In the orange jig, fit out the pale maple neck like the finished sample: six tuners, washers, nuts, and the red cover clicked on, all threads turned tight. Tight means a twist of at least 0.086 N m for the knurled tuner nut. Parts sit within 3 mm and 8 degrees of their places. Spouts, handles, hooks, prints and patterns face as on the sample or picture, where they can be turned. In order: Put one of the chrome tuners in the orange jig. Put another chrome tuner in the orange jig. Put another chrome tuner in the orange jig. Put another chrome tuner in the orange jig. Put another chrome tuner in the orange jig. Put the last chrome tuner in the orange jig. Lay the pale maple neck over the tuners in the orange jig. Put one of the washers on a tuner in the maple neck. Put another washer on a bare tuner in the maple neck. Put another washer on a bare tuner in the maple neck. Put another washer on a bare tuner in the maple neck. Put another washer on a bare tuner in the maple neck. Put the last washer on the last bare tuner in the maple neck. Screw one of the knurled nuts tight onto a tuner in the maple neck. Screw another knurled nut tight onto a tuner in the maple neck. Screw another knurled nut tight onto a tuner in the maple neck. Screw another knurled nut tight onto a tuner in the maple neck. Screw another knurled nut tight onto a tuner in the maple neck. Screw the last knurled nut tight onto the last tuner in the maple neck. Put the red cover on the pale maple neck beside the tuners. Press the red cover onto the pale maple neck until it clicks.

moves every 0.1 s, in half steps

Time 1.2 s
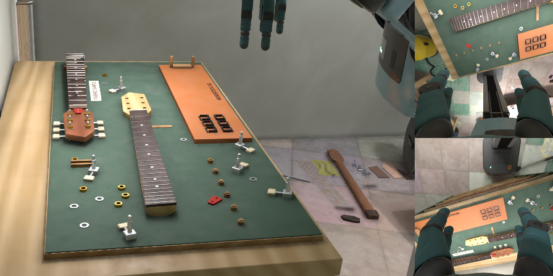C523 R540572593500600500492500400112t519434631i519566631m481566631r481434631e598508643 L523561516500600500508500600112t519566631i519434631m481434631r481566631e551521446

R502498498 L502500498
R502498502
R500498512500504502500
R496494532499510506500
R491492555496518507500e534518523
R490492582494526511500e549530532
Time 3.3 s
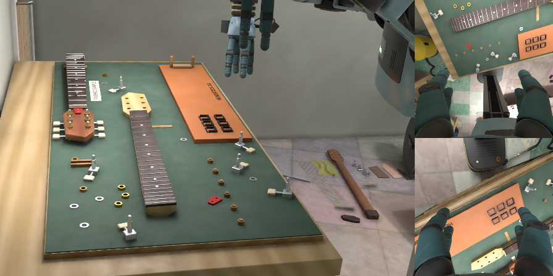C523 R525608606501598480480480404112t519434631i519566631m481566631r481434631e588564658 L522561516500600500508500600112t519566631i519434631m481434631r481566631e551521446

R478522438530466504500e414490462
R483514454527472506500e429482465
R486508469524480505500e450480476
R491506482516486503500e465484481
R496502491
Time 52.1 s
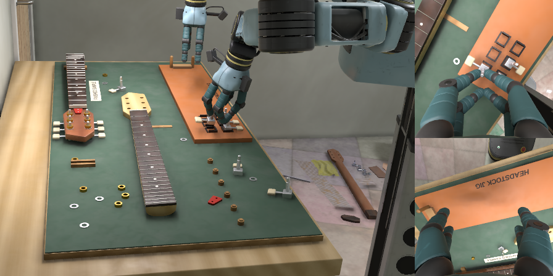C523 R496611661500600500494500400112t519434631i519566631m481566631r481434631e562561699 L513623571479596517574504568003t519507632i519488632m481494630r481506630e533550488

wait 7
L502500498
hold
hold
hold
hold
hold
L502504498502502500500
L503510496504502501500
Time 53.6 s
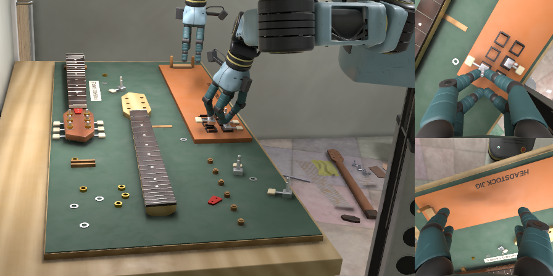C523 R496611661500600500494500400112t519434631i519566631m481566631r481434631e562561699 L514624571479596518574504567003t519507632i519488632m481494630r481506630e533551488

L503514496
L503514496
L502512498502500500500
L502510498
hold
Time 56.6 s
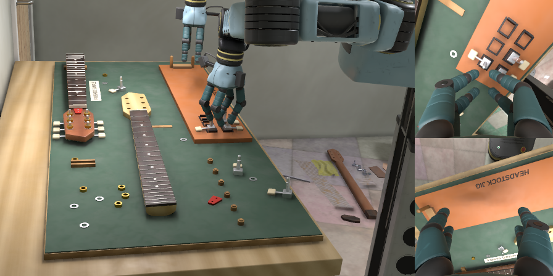C523 R496611661500600500494500400112t519434631i519566631m481566631r481434631e562561699 L514624569494600501573504568016t519516631i519484631m481484631r481516631e528550496

L520472422494488489500i500499500
L526476403493484486500e549490428
L529480389491482484500e561492419
L531484380489480482500
L531490376487480481500
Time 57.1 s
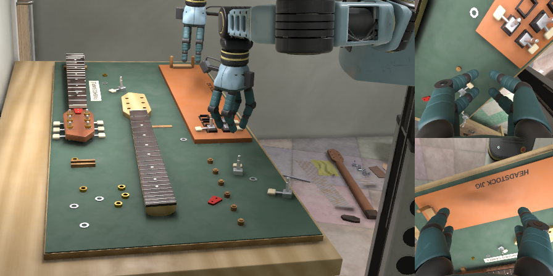C523 R496611661500600500494500400112t519434631i519566631m481566631r481434631e563561699 L520620548505600496565500576017t519516631i519483631m481484631r481516631e539548481

L533496378487480483500
L529500389489482485500
L526506403489484485500
L520510422490488488500
L516512440492490490500
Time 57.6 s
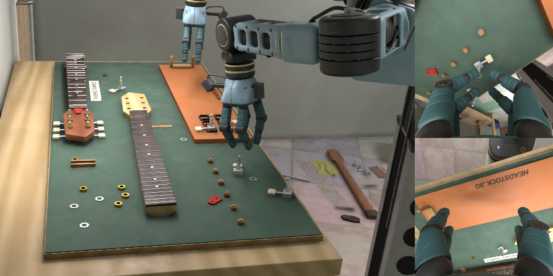C523 R496611661500600500494500400112t519434631i519566631m481566631r481434631e563561699 L525620527516598490555499583017t519516631i519483631m481484631r481516631e555552469

L511510464
hold
hold
hold
hold
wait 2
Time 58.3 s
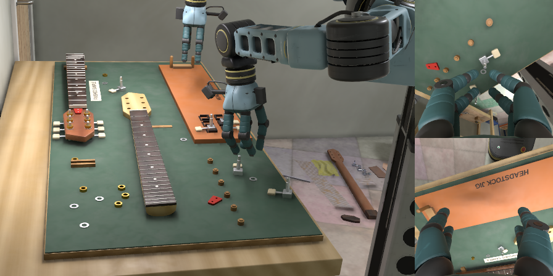C523 R496611661500600500494500400112t519434631i519566631m481566631r481434631e562561698 L526621524518598489554500584017t519516631i519483631m481484631r481516631e558553467

L502510500
L504522501
L504534501
L502536500
L502530500
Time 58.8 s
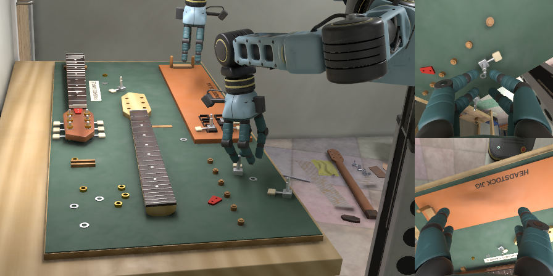C523 R496611661500600500494500400112t519434631i519566631m481566631r481434631e562561698 L526627524518598489554500584017t519516631i519483631m481484631r481516631e557554468

L502520500
L502510500
hold
hold
Lt500496500i500505500m500505500r500495500
hold
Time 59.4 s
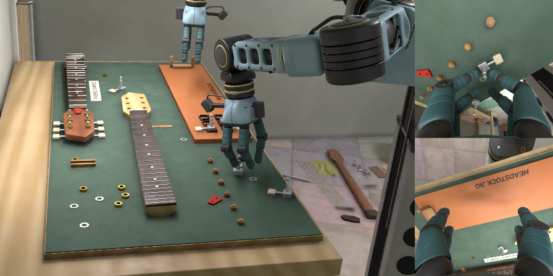C523 R496611661500600500494500400112t519434631i519566631m481566631r481434631e562561699 L526629524518598489554500584013t519514631i519485631m481486631r481514631e556554468

Lt500496500i500505500m500505500r500495500
Lt500496500i500505500m500505500r500495500
Lt500496500i500505500m500505500r500495500
Lt500498500i500502500m500505500r500495500
Lt500501500i500499500m500505500r500495500
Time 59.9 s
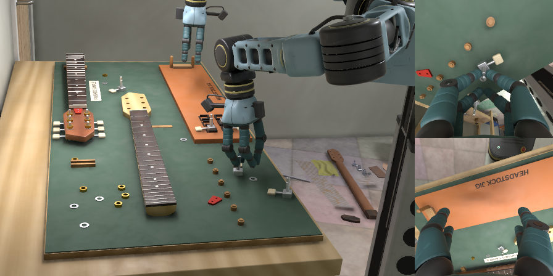C523 R496611661500600500494500400112t519434631i519566631m481566631r481434631e562561698 L526629524518598489554500584005t519510631i519489632m481493631r481507631e556554468

Lt500497499i500506498m500503498r500496498
Lt500494498i500511496m500508496r500492496
Lt500493497i500512495m500508495r500492495
Lt500493497m500508496r500492496
hold
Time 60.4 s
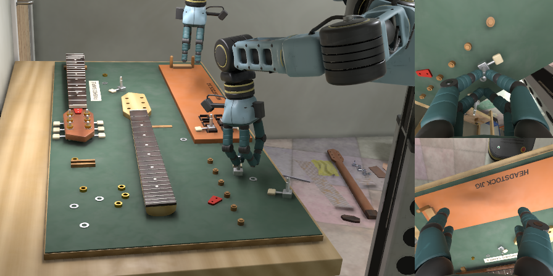C523 R496611661500600500494500400112t519434631i519566631m481566631r481434631e562561698 L526629524518598489554500584003t519510631i519491631m481494630r481506630e556554468

hold
L502488502
L501474506500498502500
L500456518497488504500
L498442532496476507500e481480513
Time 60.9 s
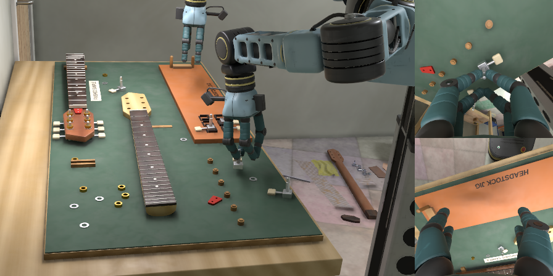C523 R496611661500600500494500400112t519434631i519566631m481566631r481434631e562561698 L526624525517598489551501586003t519510631i519491631m481494630r481506630e556554468

L495436554494458511500e463470523
L489434573493444513500e445464538
L488444587493434515500
L485454595495430515500
L484466597496428518500
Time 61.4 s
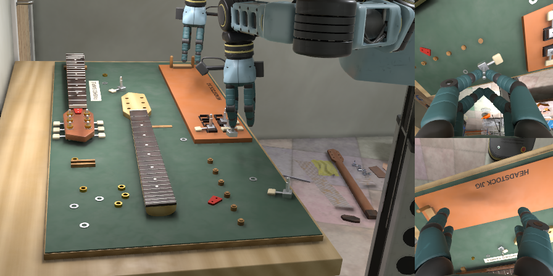C523 R496611661500600500494500400112t519434631i519566631m481566631r481434631e562560698 L523613542512599490511509599003t519510631i519491631m481494630r481506630e546547475

L482474596496426518500
L482484596499426516500
L481490596499424516500e441478580
L479496596501424516500e446480583
L479500594501424516500e452482584
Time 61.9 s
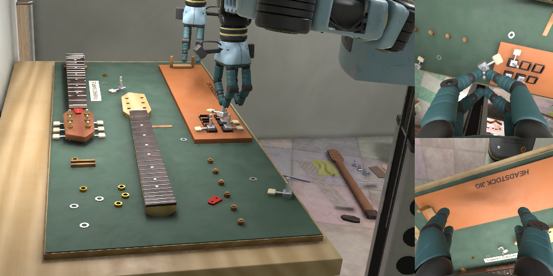C523 R496611661500600500494500400112t519434631i519566631m481566631r481434631e562560699 L518610562505600492457509590003t519510631i519491631m481494630r481506630e532542491

L477506593503426517500e456490585
L475512593503426515500e460496586
L473520592505426515500e466498589
L473528591505426515500e470506588
L475538583505430513500
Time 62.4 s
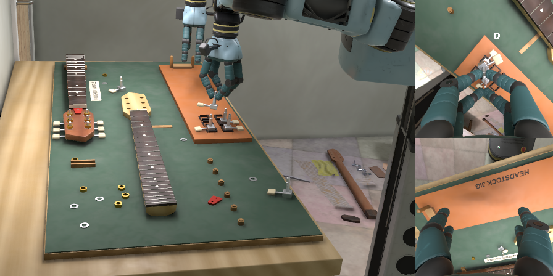C523 R496611661500600500494500400112t519434631i519566631m481566631r481434631e563561699 L512614582498600494417502555003t519510631i519491631m481494630r481506630e524541509

L477546571505438513500
L484548550506454509500
L490546531505472507500
L495532513503486505500
hold
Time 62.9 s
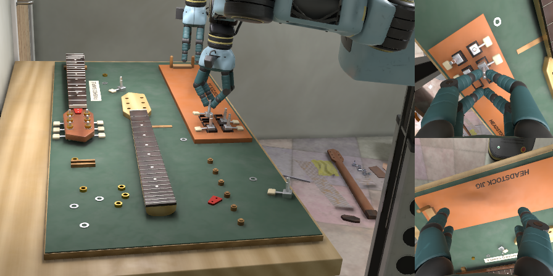C523 R496611661500600500494500400112t519434631i519566631m481566631r481434631e563561699 L509622591494600495405496531003t519510631i519491631m481494630r481506630e521545520

L500504498
hold
hold
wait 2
L500504498498502498500
L501508496499504496500
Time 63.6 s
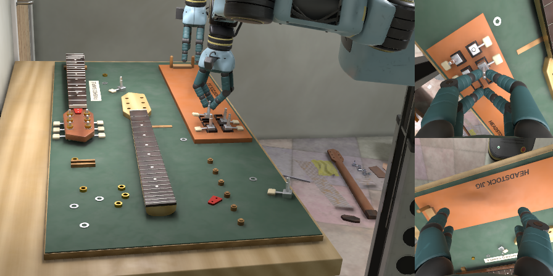C523 R496611661500600500494500400112t519434631i519566631m481566631r481434631e563561699 L509623591494600495405496532003t519510631i519491631m481494630r481506630e521545520

L501512496
L501512496
L500510498
L500508498
L502504500
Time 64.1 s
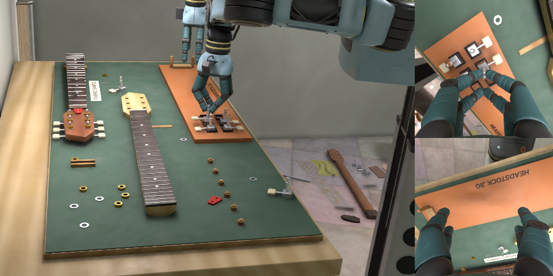C523 R496611661500600500494500400112t519434631i519566631m481566631r481434631e563561699 L509625591496600495406498533003t519510631i519491631m481494630r481506630e521547521

L502502502
L502500500506500501500
L502500498514502503500
L504498493524502505500
L505498487529504506500
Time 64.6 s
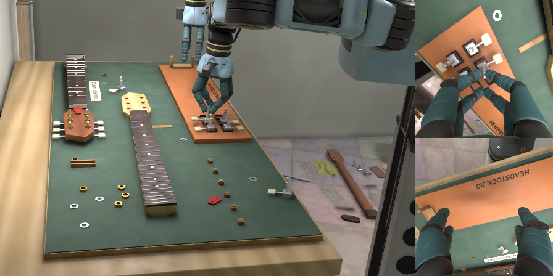C523 R496611661500600500494500400112t519434631i519566631m481566631r481434631e563561699 L509626591494600503406493533003t519510631i519491631m481494630r481506630e521548518

L507498485528502504500
L509498487522502500500
L506498491513502497500
L503500495508500491500
L498502498505500487500
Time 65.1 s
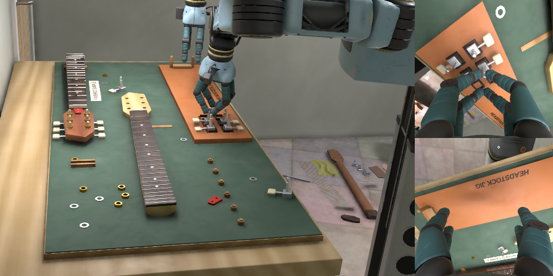C523 R496611661500600500494500400112t519434631i519566631m481566631r481434631e563561699 L510626589496599516406490533003t519510631i519491631m481494630r481506630e523549508

L496502497503500486500t500495498i500508496m500506497r500494497
L496502497502500490500t500498499i500503499m500502499r500498499
L500500498501500494500t500501500i500499500m500499500r500501500
L502500498t500503500i500497500m500497500r500503500
Lt500505500i500495500m500495500r500505500
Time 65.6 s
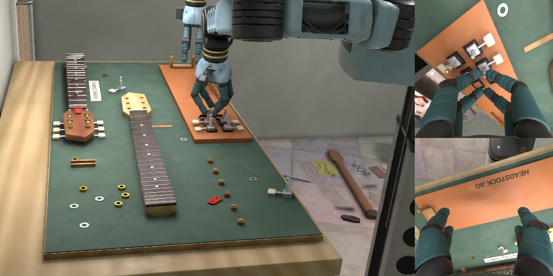C523 R496611661500600500494500400112t519434631i519566631m481566631r481434631e563561699 L509626589502598517406496533008t519512631i519488631m481492630r481508630e523551507

Lm500496500r500504500
Lt500501500m500496500r500505500
Lm500496500
Lt500500501r500503500
Lt500501501m500498501
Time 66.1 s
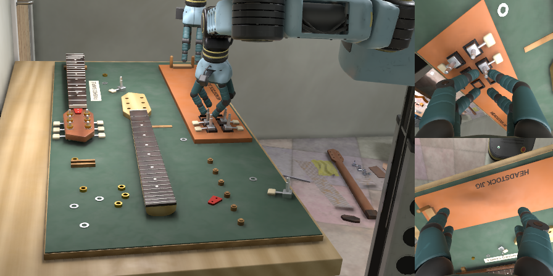C523 R496611661500600500494500400112t519434631i519566631m481566631r481434631e563561699 L509626589502598517406496533014t519515631i519485631m481486630r481514630e523551507

Lt500501500
Lr500501501
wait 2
L500490498
L500476498
L502450498
L502432498
